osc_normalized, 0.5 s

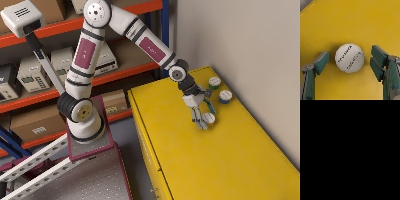R 834 -229 953, 34 -50 -80, -82 -57 1, 84. Camera 496 -637 1675, 15 63 -76, 94 -32 -8

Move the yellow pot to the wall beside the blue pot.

[-0.001, 0.000, -0.007, 0.000, -0.010, -0.001, 0.32]
